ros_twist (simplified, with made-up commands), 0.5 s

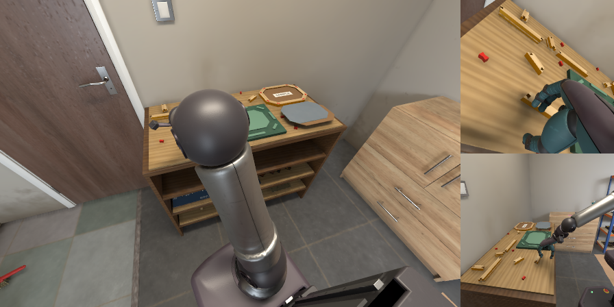R 593 -4 74, 0 0 -100, 93 -38 0, 44, tips 15 17 124, 23 76 125, 6 76 125, -10 40 66, -21 39 60. Base. Camera 11 115 603, 59 -34 -73, -49 -87 0

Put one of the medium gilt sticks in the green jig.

twist: {linear: {x: 0.022, y: -0.105, z: -0.001}, angular: {x: 0.00, y: 0.00, z: 0.00}}
gripper: {position: 0.044}
thumb: {thumb_x: 0.000, thumb_y: 0.000, thumb_z: 0.000}
index: {index_x: 0.000, index_y: 0.000, index_z: 0.000}
middle: {middle_x: 0.000, middle_y: 0.000, middle_z: 0.000}
ring: {ring_x: 0.000, ring_y: 0.000, ring_z: 0.000}
little: {little_x: 0.000, little_y: 0.000, little_z: 0.000}
cmd_vel: {linear: {x: 0.000, y: 0.000}, angular: {z: 0.000}}
